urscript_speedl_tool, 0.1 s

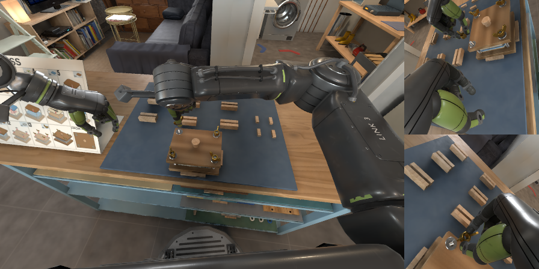R -70 353 345, 0 100 3, -5 -3 100, 5, tips 15 31 125, 16 57 126, 7 44 67, -10 42 59, -22 41 54. L -267 334 284, 0 100 -1, -92 0 -40, 15, tips 15 -26 124, 15 -68 126, 6 -43 74, -10 -40 66, -22 -39 59. Base. Head -4 51. Camera 481, 0 78 63, 100 0 0

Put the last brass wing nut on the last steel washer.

speedl(in_tool([0.017, -0.021, 0.038, 0.00, 0.00, 0.00]), a=5) # right
rq_move(255) # right
set_thumb([0.000, 0.000, 0.000]) # right
set_index([0.000, 0.000, 0.000]) # right
set_middle([0.000, 0.000, 0.000]) # right
set_ring([0.000, 0.000, 0.000]) # right
set_little([0.000, 0.000, 0.000]) # right
speedl(in_tool([0.000, 0.000, 0.000, 0.00, 0.00, 0.00]), a=5) # left
rq_move(215) # left
set_thumb([0.000, 0.000, 0.000]) # left
set_index([0.000, 0.000, 0.000]) # left
set_middle([0.000, 0.000, 0.000]) # left
set_ring([0.000, 0.000, 0.000]) # left
set_little([0.000, 0.000, 0.000]) # left
set_base([0.000, 0.000, 0.00])
set_head([0.00, 0.00])
